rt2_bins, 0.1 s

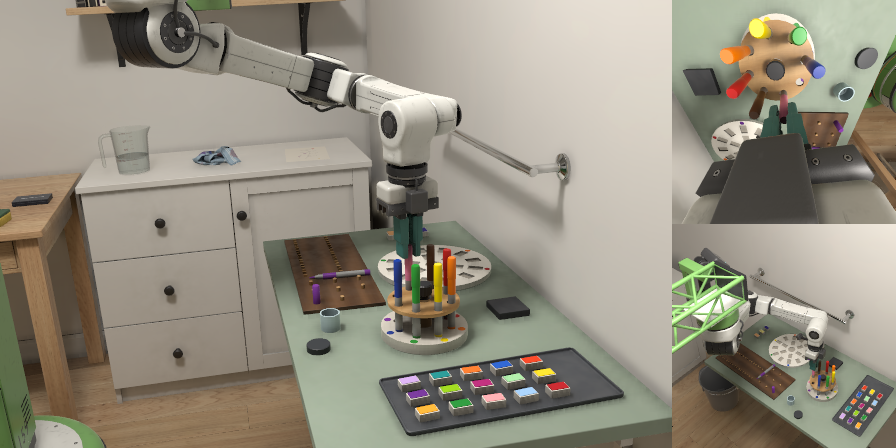R 717 -132 904, 0 0 -100, -98 -17 0, 13. Base. Camera 402 -1222 1334, 16 93 -32, 98 -19 -5

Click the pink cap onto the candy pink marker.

0 128 128 128 128 128 128 193 128 128 128
